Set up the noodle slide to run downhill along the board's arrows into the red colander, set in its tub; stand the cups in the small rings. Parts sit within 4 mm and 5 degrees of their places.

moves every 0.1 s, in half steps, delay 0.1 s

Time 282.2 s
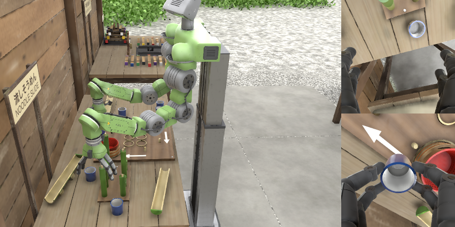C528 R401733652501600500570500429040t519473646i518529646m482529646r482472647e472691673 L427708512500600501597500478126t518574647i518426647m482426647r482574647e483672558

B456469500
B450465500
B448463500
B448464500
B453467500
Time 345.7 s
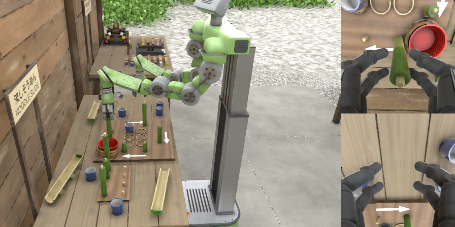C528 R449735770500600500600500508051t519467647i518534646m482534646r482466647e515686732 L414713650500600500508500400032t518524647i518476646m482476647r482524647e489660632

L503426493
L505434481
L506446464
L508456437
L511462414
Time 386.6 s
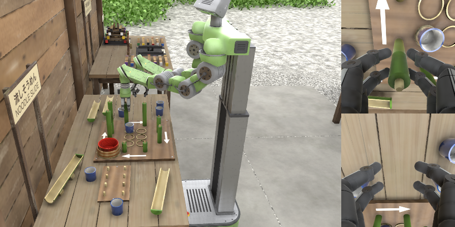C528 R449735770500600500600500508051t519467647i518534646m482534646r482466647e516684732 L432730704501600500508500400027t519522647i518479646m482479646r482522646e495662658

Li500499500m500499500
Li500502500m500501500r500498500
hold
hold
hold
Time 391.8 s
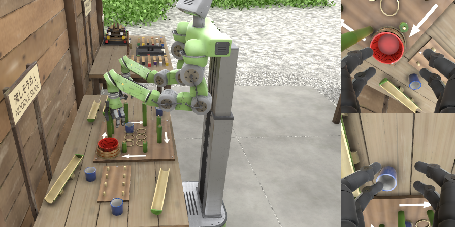C528 R423735762500600500600500508051t519467647i518534646m482534646r482466647e490684723 L425711625500600500567500426078t519547647i518453647m482454647r482546647e498671613

B536508500
B526506500
B514503500
hold
Le487512501
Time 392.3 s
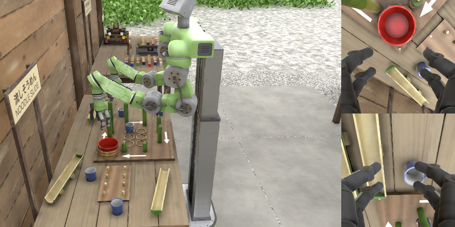C528 R407735756500600500600500508051t519467647i518534646m482534646r482466647e474684718 L408710619501600500567500426078t519547647i518453647m482454647r482546647e482670607

hold
hold
hold
hold
hold
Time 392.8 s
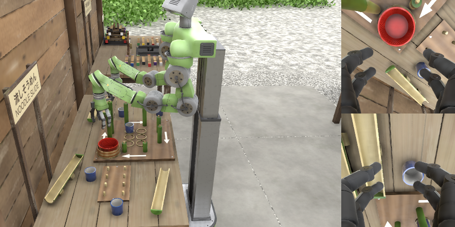C528 R408735757500600500600500508051t519467647i518534646m482534646r482466647e473684718 L410710620500600500567500426078t519547647i518453647m482454647r482546647e482671607

hold
hold
hold
L487504475500492500500
L468510447500484500500
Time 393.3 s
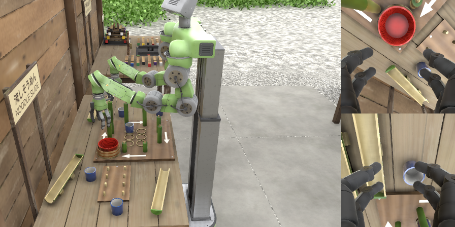C528 R408735757500600500600500508051t519467647i518534646m482534646r482466647e473684718 L409710620500600500567500426078t519547647i518453647m482454647r482546647e482671607

Re498498501 L452514421500476500500e457512479
Re498496501 L445516409500472500500e451512473
Re500496500 L443518401501470502500e448504468
L442518400499470503500
L442520397498468501500
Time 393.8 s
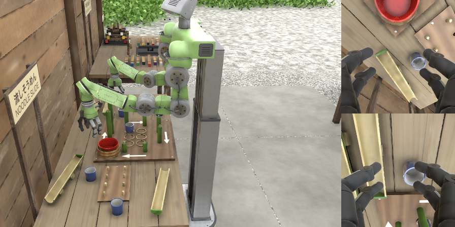C528 R407735757500600500600500508051t519467647i518534646m482534646r482466647e473684718 L397714601501600501580500441078t519547647i518453647m482454647r482546647e471672602

L441522398498468501500
L439524399499468503500
L440528401498468504500
L445534405498470504500
L449540412499474503500
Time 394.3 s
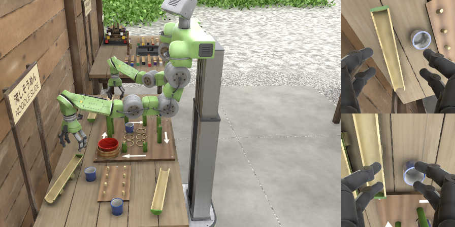C528 R407735757500600500600500508051t519467647i518534646m482534646r482466647e474683718 L382720575501600501594499465078t519547647i518453647m482454647r482546647e456670591

L460546430499478503500
L470550450498484504500
L486552473498492504500
L497544490
L503528501
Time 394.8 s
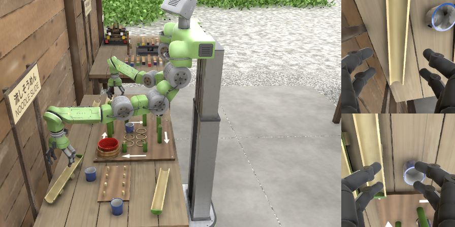C528 R407735756500600500600500508051t519467647i518534646m482534646r482466647e474683718 L372731560501600501598499481078t519547647i518453647m482454647r482546647e446668582

L501510502498500501500
hold
hold
hold
L503498501
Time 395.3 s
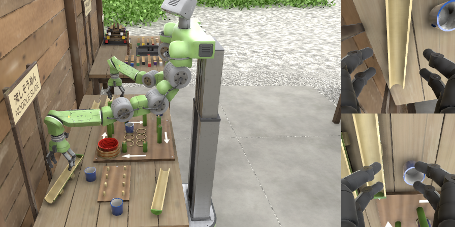C528 R407735757500600500600500508051t519467647i518534646m482534646r482466647e474683718 L372736559500600500598500482078t519547647i518453647m482454647r482546647e446669582

L503514501t500495500i500504500m500504500r500496500
L502544503
L502568503i500504500m500504500r500496500
L503572501t500496500i500505500m500504500r500495500
L503562501t500496500i500505500m500505500r500495500
L504548500t500495500i500505500m500505500r500495500
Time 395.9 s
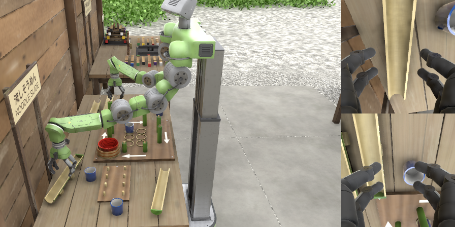C528 R407735757500600500600500508051t519467647i518534646m482534646r482466647e474683718 L372746560501600500598499482069t519542647i518457647m482457647r482542647e445672582

L503530501t500495500i500505500m500505500r500495500
Lt500495500i500505500m500505500r500495500
Lt500495500i500505500m500505500r500495500
Lt500494500i500505500m500505500r500495500
Lt500494500i500505500m500505500r500494500
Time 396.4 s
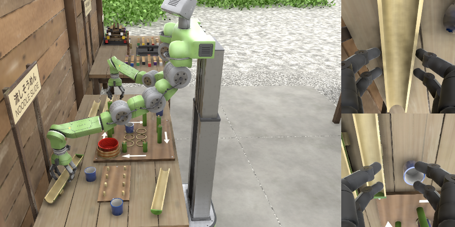C528 R407735757500600500600500508051t519467647i518534646m482534646r482466647e474683718 L372755560500600500598500482053t519533647i518465647m482465647r482534647e444673582

Lt500494500i500506500m500506500r500494500
Lt500500499i500506500m500501500r500494500
Lt500496499i500505499m500505499r500495499
Lt500491497i500510497m500512497r500490497
Lt500487496i500516495m500517495r500484495
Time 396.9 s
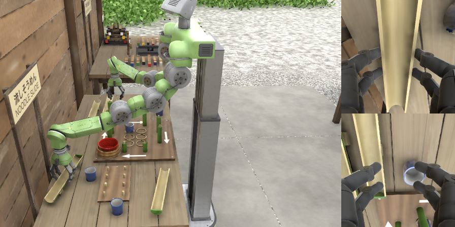C528 R407735757500600500600500508051t519467647i518534646m482534646r482466647e474683718 L372755560500600500598500482045t519530647i518469647m482468647r482530647e444673582

Lt500488497
hold
Lm500516496
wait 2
L501496502
hold
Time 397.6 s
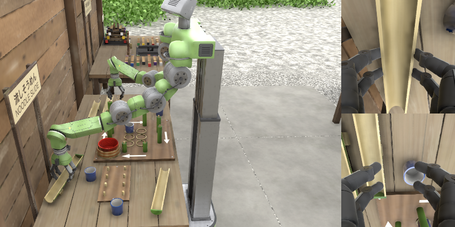C528 R407735757500600500600500508051t519467647i518534646m482534646r482466647e474683718 L372755560500600500598500482043t519528647i518470646m482469646r482529646e444673582

hold
hold
hold
L504478500
L504456500
L503442501
